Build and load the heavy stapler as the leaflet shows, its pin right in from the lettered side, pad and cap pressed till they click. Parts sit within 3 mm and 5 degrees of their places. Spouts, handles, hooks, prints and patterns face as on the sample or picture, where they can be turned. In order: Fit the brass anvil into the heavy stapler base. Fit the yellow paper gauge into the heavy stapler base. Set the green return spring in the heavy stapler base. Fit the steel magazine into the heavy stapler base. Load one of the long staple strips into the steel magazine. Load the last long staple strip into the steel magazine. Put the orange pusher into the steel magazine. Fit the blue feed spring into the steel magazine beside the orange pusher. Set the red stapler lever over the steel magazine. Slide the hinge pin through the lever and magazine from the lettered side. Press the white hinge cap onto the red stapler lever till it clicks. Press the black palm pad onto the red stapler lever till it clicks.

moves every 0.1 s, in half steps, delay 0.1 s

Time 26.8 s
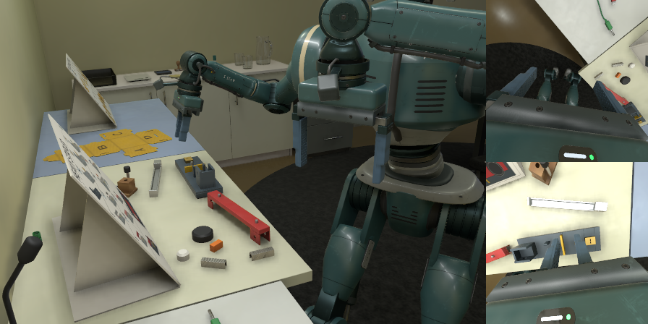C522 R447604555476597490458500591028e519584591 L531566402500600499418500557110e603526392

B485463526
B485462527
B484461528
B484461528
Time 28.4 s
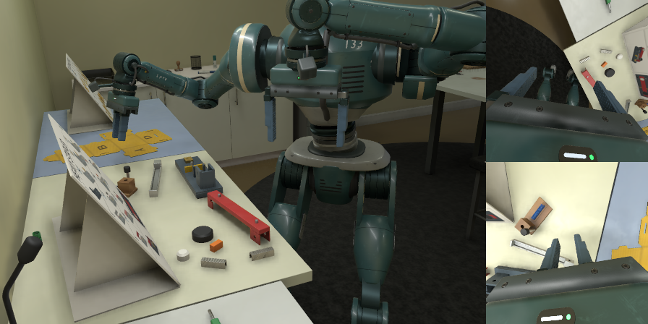C522 R403603560480597484436500577028e463584613 L523566434500600499406500534110e596526442

hold
hold
hold
hold
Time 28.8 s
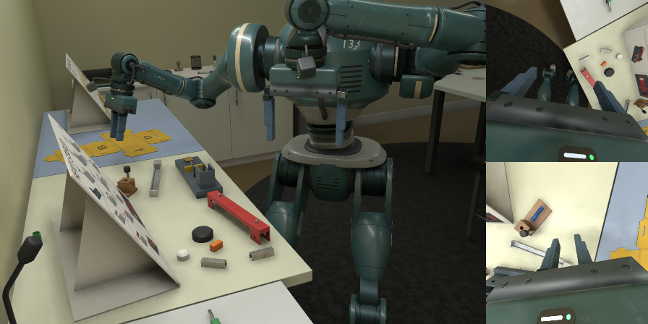C522 R402603560480597484436500577028e463584614 L523566434500600499406500534110e596526442

hold
R488498494497496500500
R475496487494492499500
R457494477489486498500
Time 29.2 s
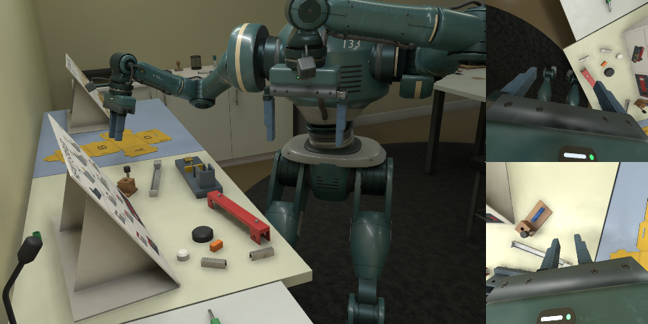C522 R400603559481596481434501575028e461584613 L523566434500600499406500534110e596526442

R445492471486480498500
R435490464484476499500
R432490461483476501500
R434492457481476502500
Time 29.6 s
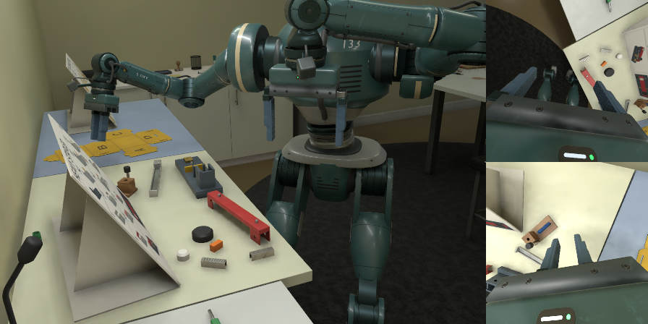C522 R387601552486594468423510563028e452581607 L523566434500600499406500534110e596526442

R442496454481476505500
R453502448481478505500
R465508444481478505500
R475514438481478505500
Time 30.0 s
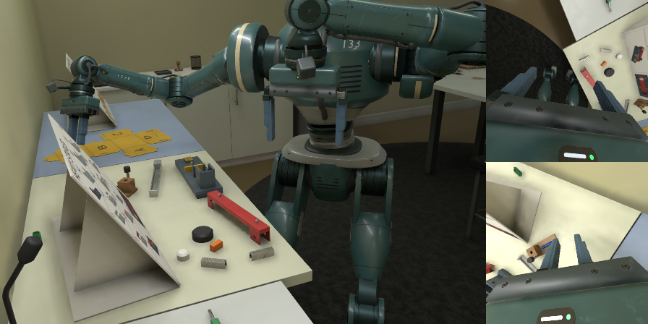C522 R377602541491588453413516547028e444579600 L523566434500600499406500534110e596526442

R485520434479480506500
R493526428480480507500
R500528424480480507500
R503528425480480507500
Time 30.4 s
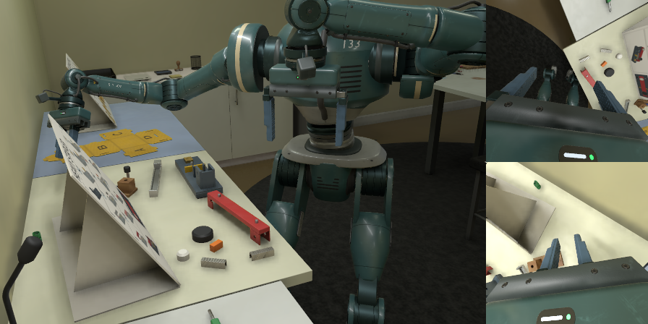C522 R375607526495580440406517531028e441581595 L523566434500600499406500534110e596526442

R503530425480482507500
R503528425480482507500
R504528426479484509500
R504528426480484510500
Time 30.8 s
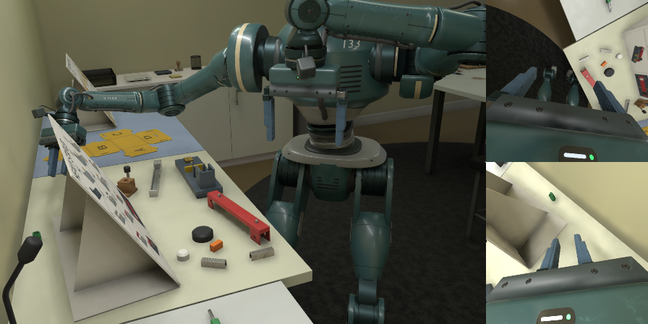C522 R375613510500570429402515516028e439584589 L523566434500600499406500534110e596526442

R503530428480484510500
R503528428480484510500
R504528429480486510500
R504526429480486510500
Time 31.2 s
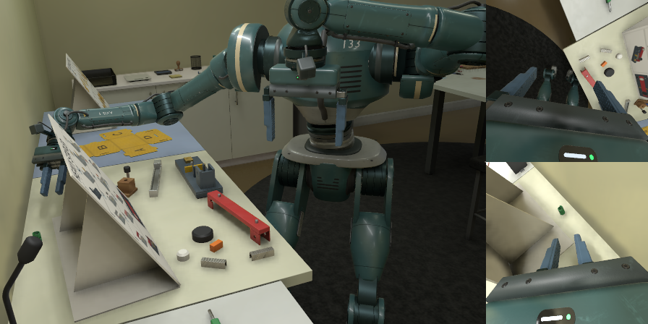C522 R376619495503560420400509503028e437589579 L523566434500600499406500534110e596526442

R502526433480488510500
R502522443482490509500
R502520453486492508500
R502512466490494507500
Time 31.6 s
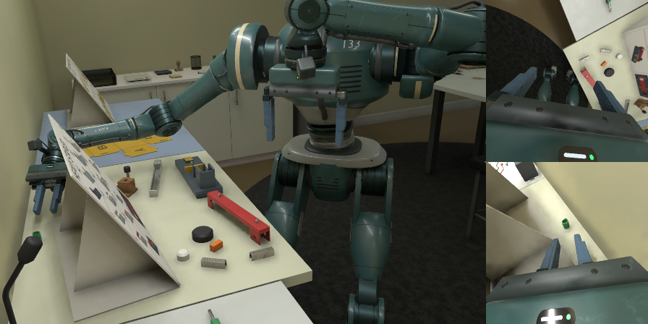C522 R376624483507549413400502494028e437594568 L523566434500600499406500534110e596526442

R501508479494496505500
R500502490
R500502497
hold
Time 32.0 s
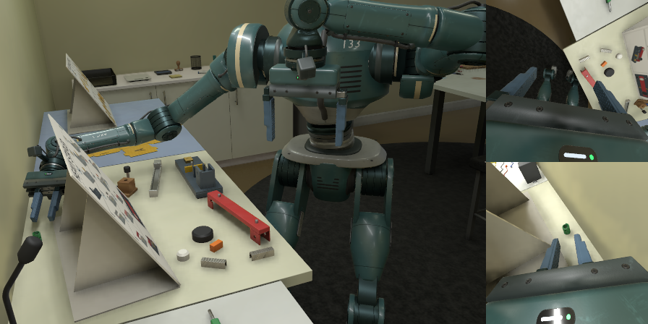C522 R376625480507547412400500492028e437595565 L523566434500600499406500534110e596526442

hold
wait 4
Re491484514
Re484470525
Re479462526
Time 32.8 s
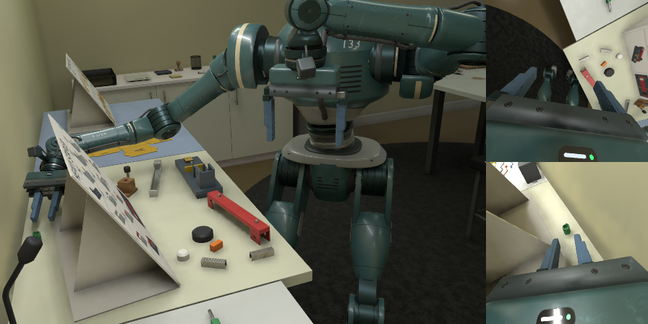C522 R377625480507547412400500492028e436592568 L523566434500600499406500534110e596526442

Re481462522
Re482462519
Re481462515
hold
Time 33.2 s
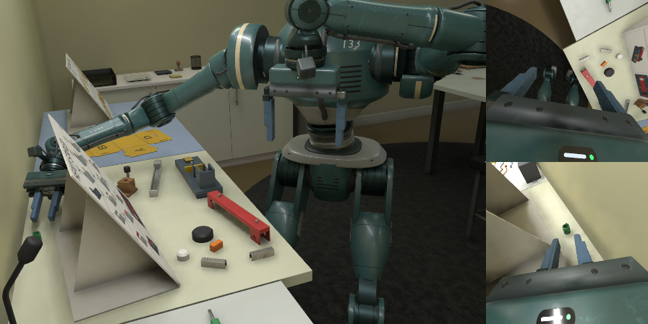C522 R377625480507547412400500492028e432584572 L523566434500600499406500534110e596526442

hold
R500500500
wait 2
R501504492
R501508479
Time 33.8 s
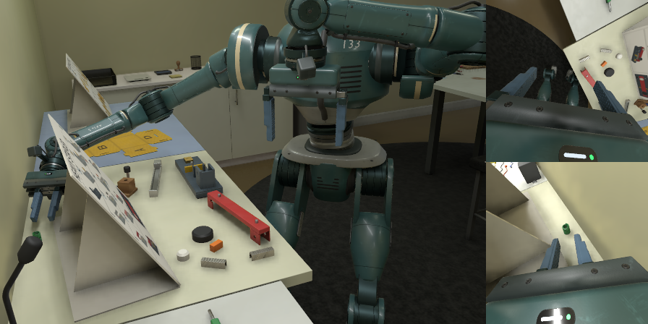C522 R376625479507547412400500492028e431583572 L523566434500600499406500534110e596526442

R503512465
R503514458
R504512459
R503508465
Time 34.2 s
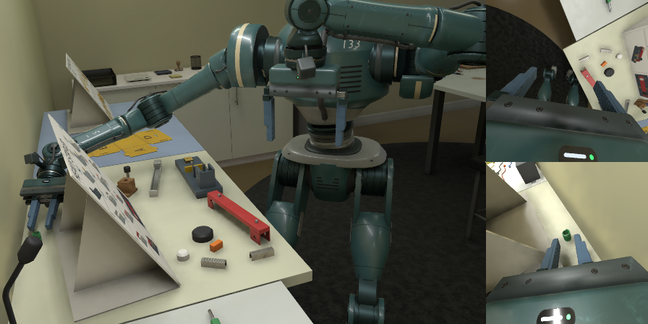C522 R377628471507547412400500492028e431586565 L523566434500600499406500534110e596526442

R503504475
R501502484
R500502493
R500500497
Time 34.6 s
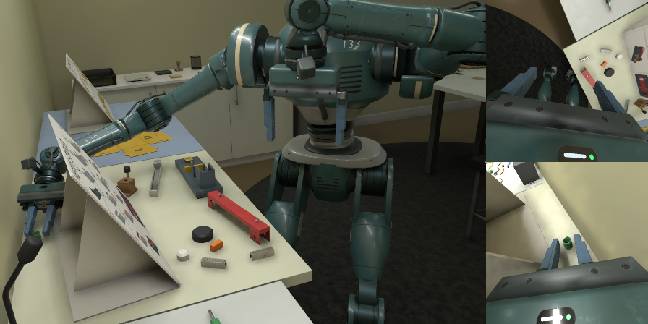C522 R377628467507547412400500492028e431586561 L523566434500600499406500534110e596526442

hold
R500500500500500500484
hold
hold
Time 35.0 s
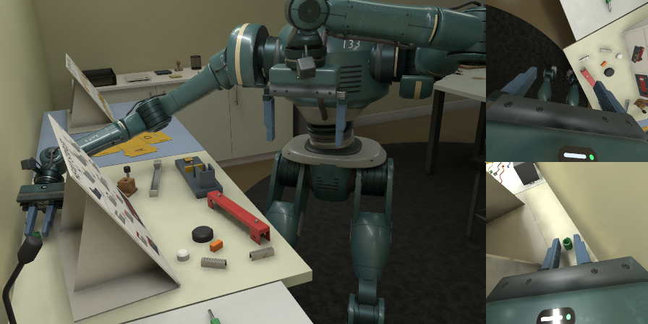C522 R378628467507547412400500492017e431586561 L523566434500600499406500534110e596526442

R500500500
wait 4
R498490511
R498482527
R496478554
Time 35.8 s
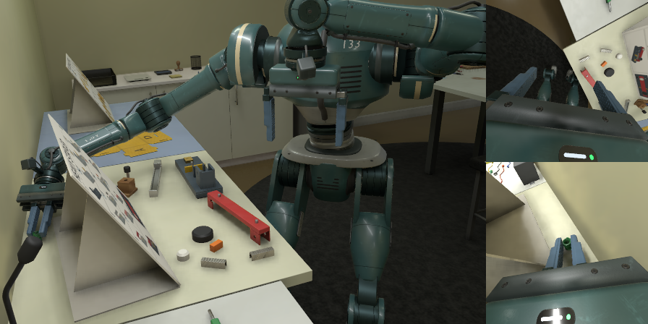C522 R377627469507547412400500492016e431585564 L523566434500600499406500534110e596526442

R495478579
R502468592
R512456592499498498500e516476586
R521442587500494500500e528490579
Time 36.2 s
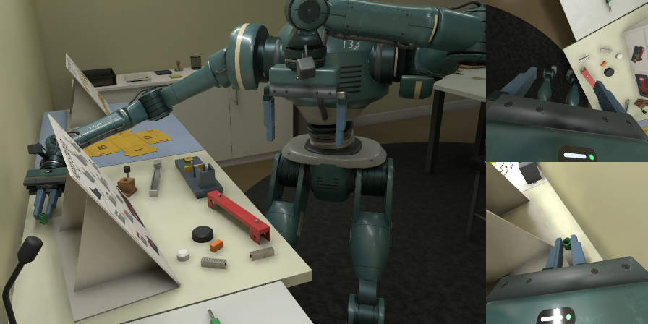C522 R377621485507547412400500492016e432579581 L523566434500600499406500534110e596526442

R527434588500494500500e533494576
R531430587500494500500e535492572
R531430587502494499500
R530428585502492499500
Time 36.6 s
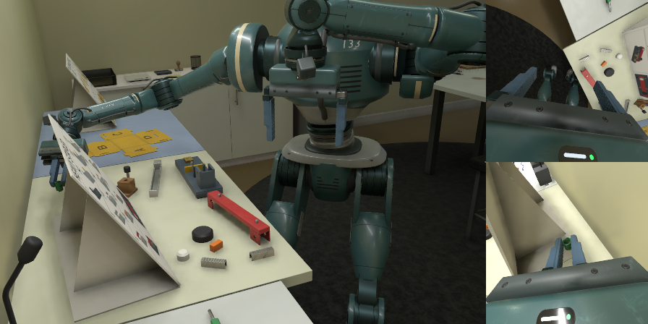C522 R383607503510547413401500488016e440578596 L523566434500600500406500534110e596526442

R532430584
R534432587499494498500
R537434588499492498500e542510538
R547446588500492500500e546524530
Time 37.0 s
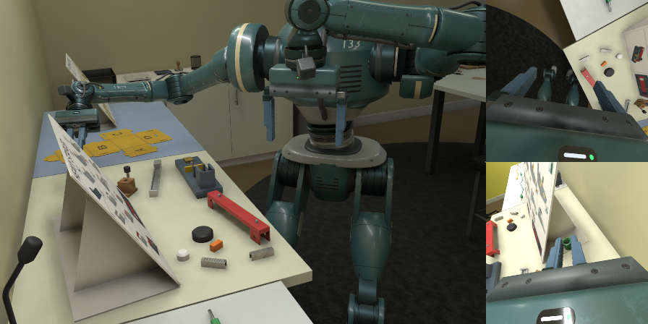C522 R390592521514548413401500484016e448578606 L523566434500600500406500534110e596526442

R561464587502492499500e554528532
R576490580500492497500e567546525
R589514570500492497500e575550523
R594538557499492498500
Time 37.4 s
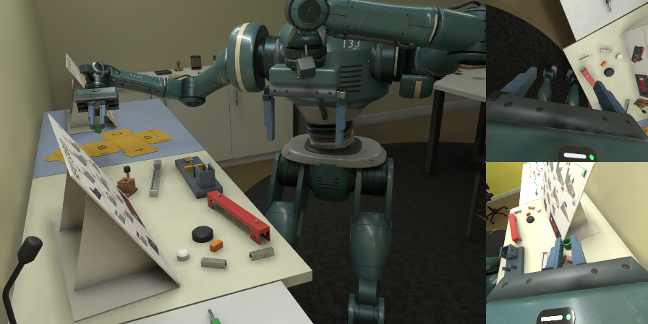C522 R403586537519548414402500479016e461586611 L523566434500600499406500534110e596526442

R595552546499492498500
R596558540499492498500
R595560538500492497500
R594560537500492497500
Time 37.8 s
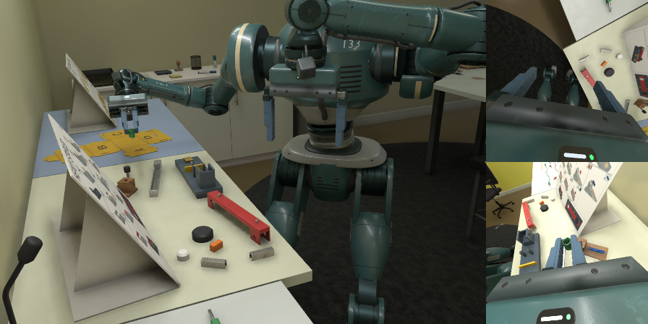C522 R423596547523548415404500474016e481593616 L523566434500600499406500534110e596526442

R595560536500492500500
R594560537500492500500
R591556536499492498500
R580550529
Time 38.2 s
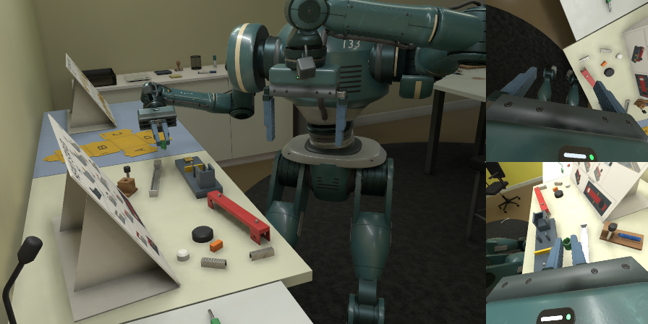C522 R443608555528547416405500469016e502596616 L523566434500600499406500534110e596526442

R567542525502496499500
R547530519502496499500
R531520514500496500500
R515510506
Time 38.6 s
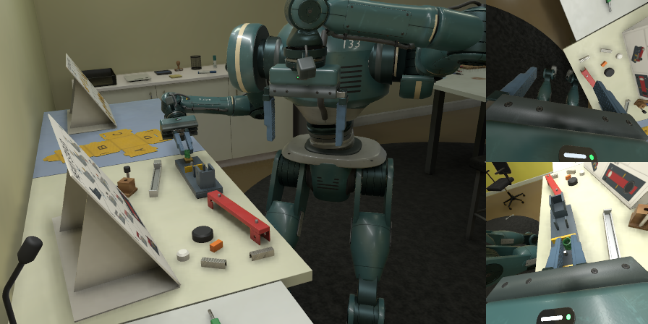C522 R455616559531547417406501466016e513595614 L523566434500600499406500534110e596526442

hold
hold
hold
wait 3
R500506500
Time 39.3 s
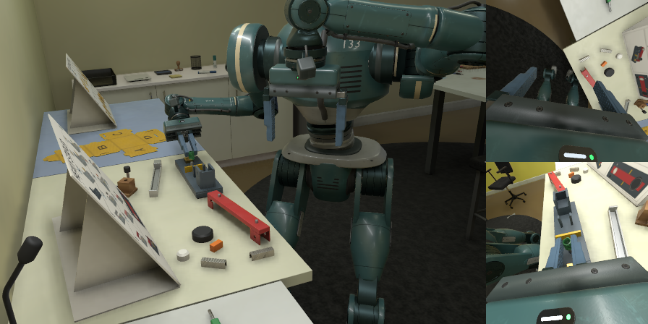C522 R457617560531547417406501465016e514595614 L523566434500600499406500534110e596526442

R500514500
R500518500
R500518500
R500518500
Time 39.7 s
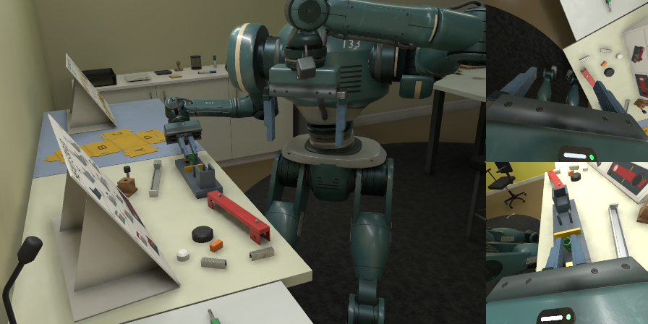C522 R457620560531547417406501465016e514596613 L523566434500600499406500534110e596526442

R500514500
R500510500
R500506500
hold
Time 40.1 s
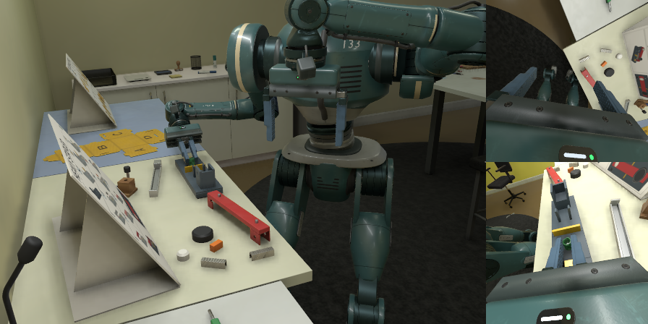C522 R457622560531547417406501465016e514597613 L523566434500600499406500534110e596526442

hold
R500502500501500502510
R500502500501500502509
hold
hold
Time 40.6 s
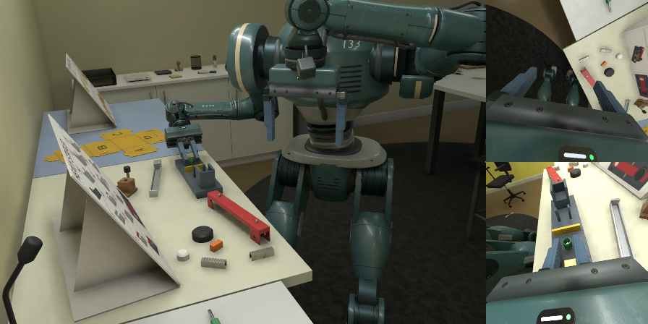C522 R457622560530547417406500465025e514597612 L523566434500600499406500534110e596526442

R500494500
R500480500
R500462500
R500442500
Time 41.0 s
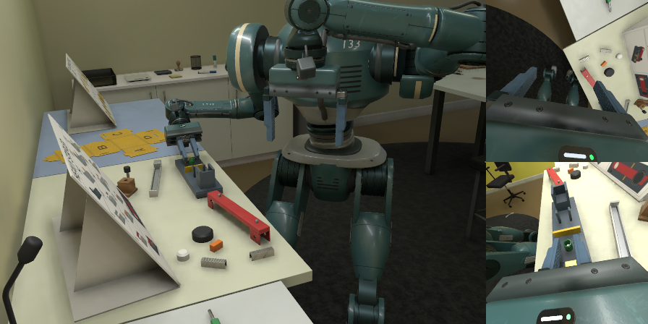C522 R457618560530548417406500465025e514596614 L523566434500600499406500534110e596526442

R500432500
R500432500
R500446500
R500462500499500498500
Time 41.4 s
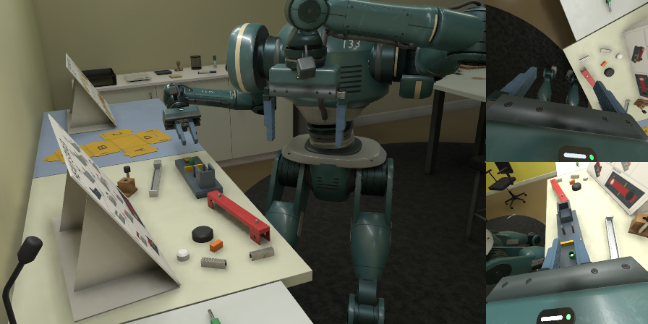C522 R457605560530548418406500465025e513591617 L523566434500600499406500534110e596526442

R500480500
R500492500
hold
hold
hold
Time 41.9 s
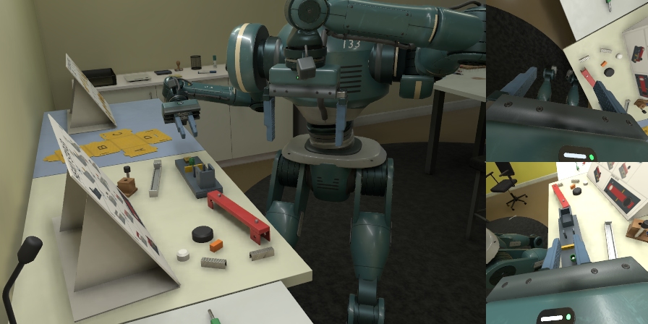C522 R457603560531547417406501465025e512590618 L523566434500600499406500534110e596526442

B499499496
B498497489
B496495481
B494493474
B492491466
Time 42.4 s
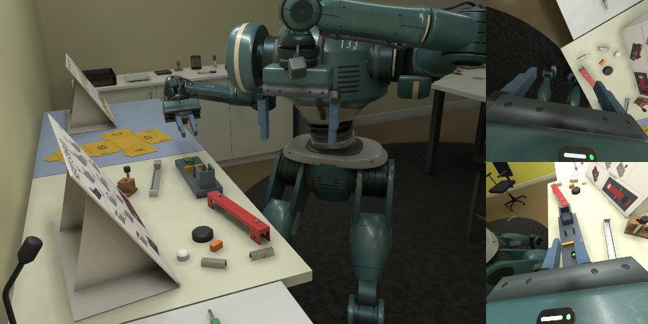C522 R456603565528547416405501469025e515591622 L518566437500600499407500537110e590526442

B490488459
B489486452
B487485446
B486484439
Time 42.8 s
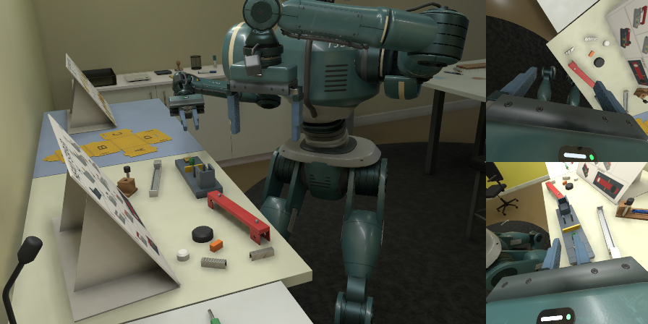C522 R456603583517547413402501481025e522591633 L501566449500600499412500548110e572526445

B484483434
B483481429
B482480425
B481479421
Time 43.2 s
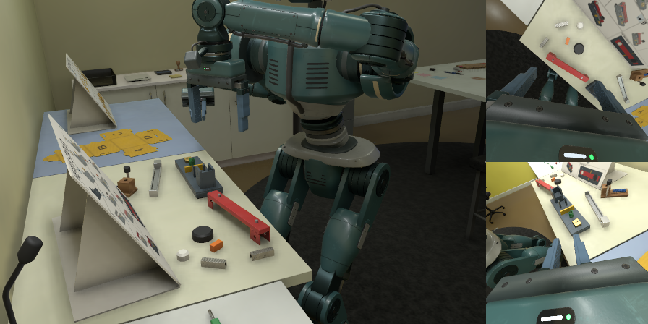C522 R460603611500547412400501501025e535591648 L479566470500600499424500565110e546526453

B480478418
B480478416
B480477415
B479477414
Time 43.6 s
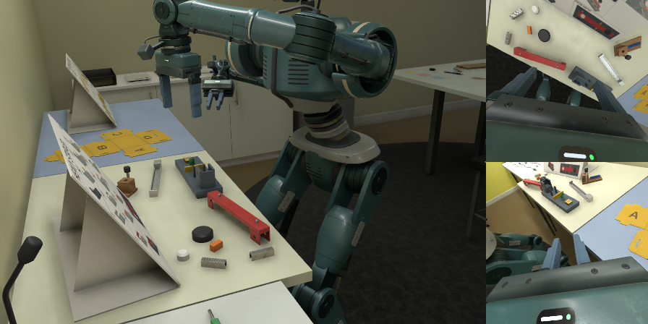C522 R473603643478547414403501525025e555591661 L457566502500600499441501581110e518526470

B479477413
B479478413
B479478415
B480478417
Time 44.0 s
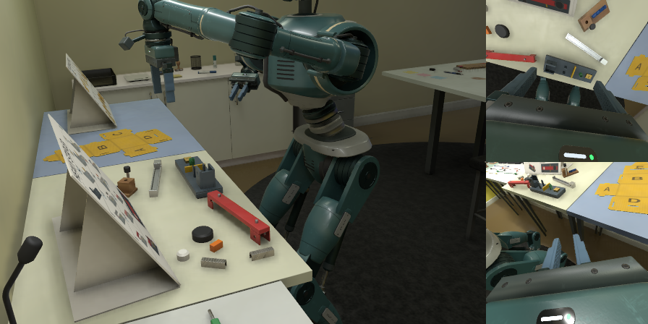C522 R494603673458547423412501548025e578591670 L444566540500600499464501593110e495526494

B481478420
B482479423
B483481428
B484482432
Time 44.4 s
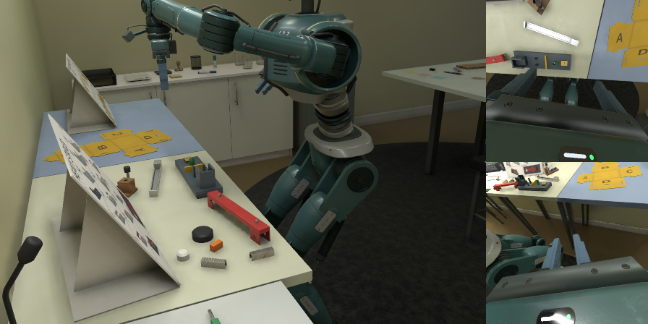C522 R520603695441547434426501567025e600591672 L440566577500600499486501599110e479526519

B485483438
B486485443
B488487450
B490488456
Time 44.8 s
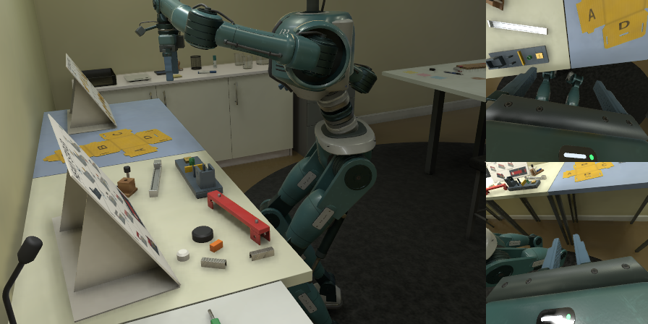C522 R543603707430547446439501579025e616591670 L443566606500600499504501600110e472526540

B492490463
R500500500 B494492470
B495494478
B497496487
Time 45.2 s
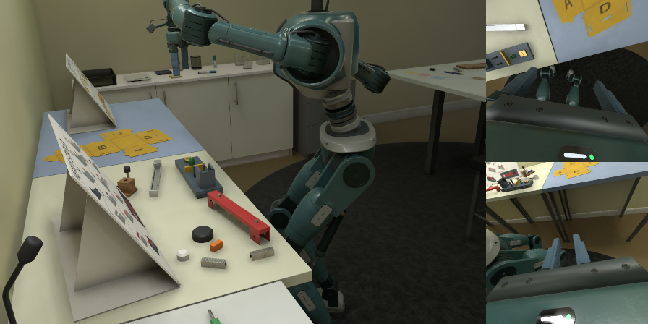C522 R556603712425547453447501585025e625590669 L447566621499600499514501599110e469526552

B498498494
hold
hold
hold
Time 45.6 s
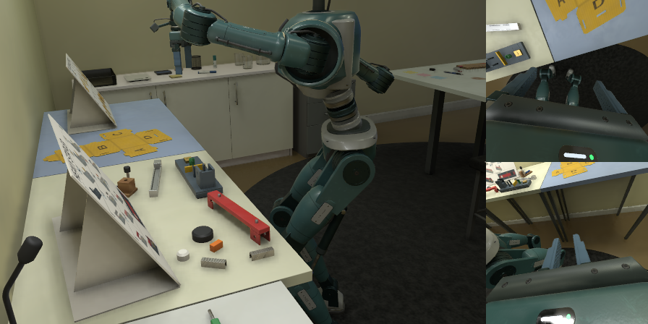C522 R559603712424547455449501586025e626590668 L448566624499600500516500599110e469526553

hold
L498506491500494500460
L497512482497488500460
L493522470494480499460
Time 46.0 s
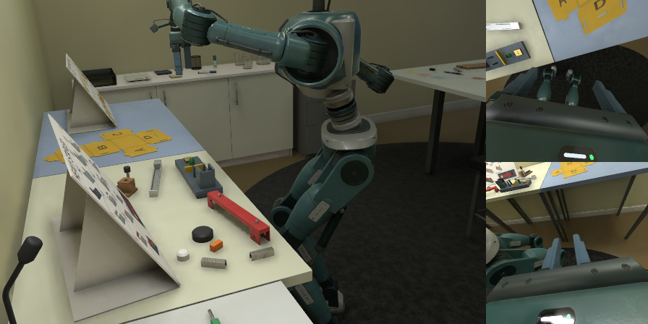C522 R559603712424547455449501586025e626590668 L447567622500600499511501599098e469526552

L491530462494472499460
L489536453493466500460
L488538448493464500460
L487538447491464502465
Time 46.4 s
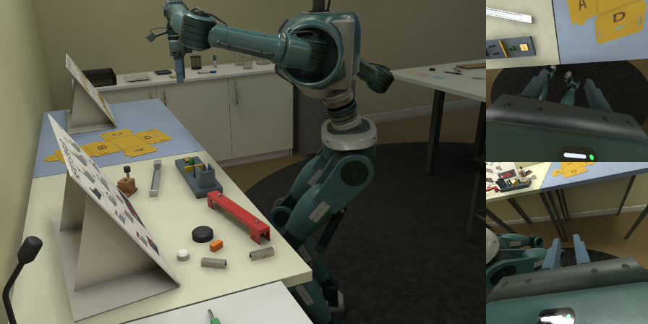C522 R559603712424547455449501586025e626590668 L445574613500600494489506599062e469529546

L487540447491464502500
L488538448491464502500
L488538448492464503500
L488538448492464503500
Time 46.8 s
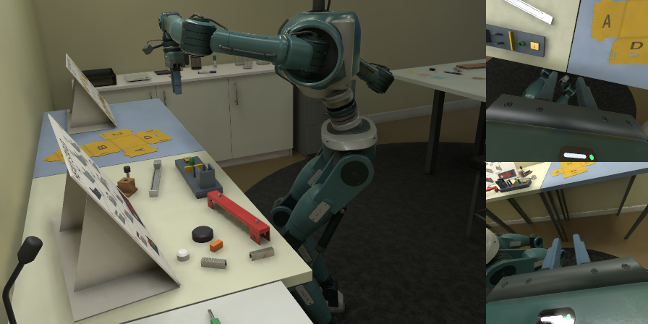C522 R559603712424547455449501586025e626590668 L443582602501599489463511592036e470532539

L487538447492464503500
L488538448492464503500
L488538448491464504500
L488538448492466506500
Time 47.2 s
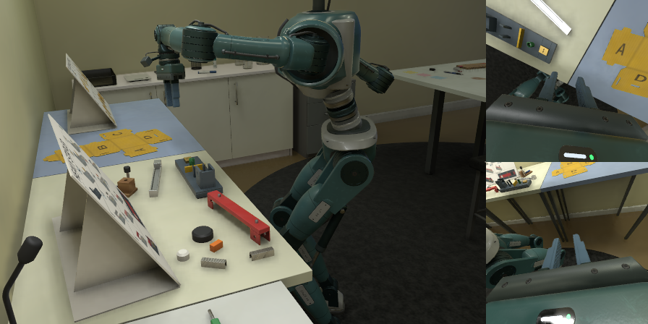C522 R559603712424547455449501586025e626590668 L440590591502599484440514579036e471535533

L488538448492466506500e507506477
L488536448492466506500
L487536450490466507500
L488538448490466507500
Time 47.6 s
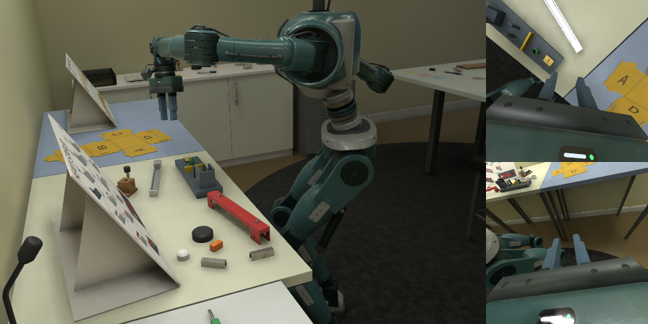C522 R559603712424547455449501586025e626590668 L437598580502598478422515560036e473537527

L488538448490464507500
L490538450490466507500
L488536451492466509500
L487536450492466509500
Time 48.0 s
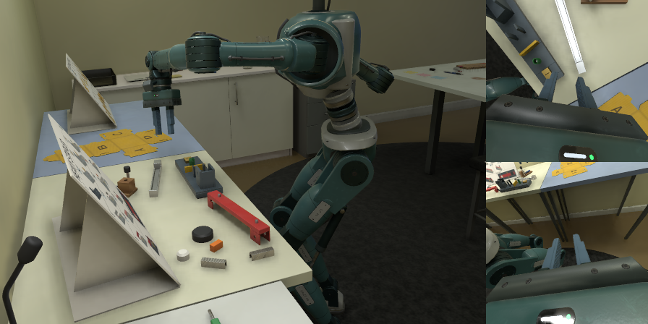C522 R559603712424547455449501586025e626590668 L435606570503596473408514538036e474540524

L488536448492466509500
L490536450492468509500
L488536451493468510500
L488536451491468512500
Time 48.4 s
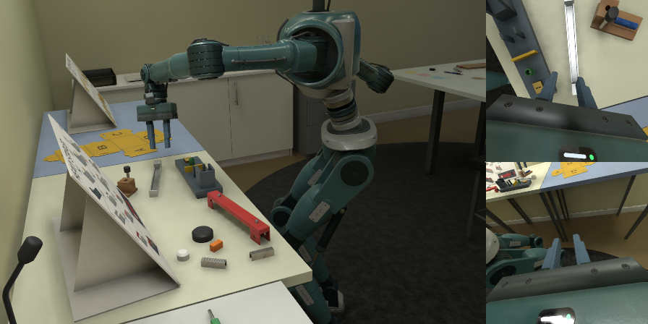C522 R559603712424547455449501586025e626590668 L432614559504595468401509514036e475544520

L489534453491468512500
L491530459492472509500
L492526466493478508500
L495518476496486505500
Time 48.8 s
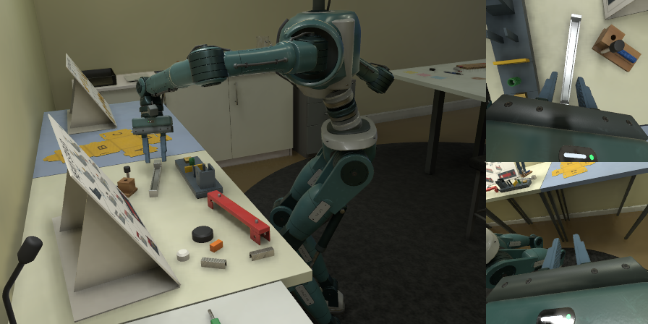C522 R559603712424547455449501586025e626590668 L430620551504593464400502493036e476547518

L498510484498490504500
L500504493
L499502498
hold
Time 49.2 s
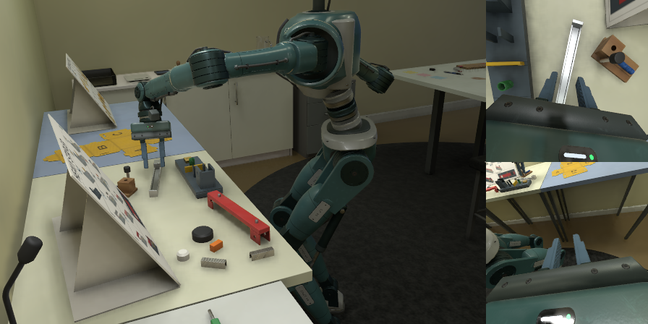C522 R559603712424547455449501586025e626590668 L430622548504593463401500488036e477547518

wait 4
L501512502
L501524502
L503534500498500501500
L500534500
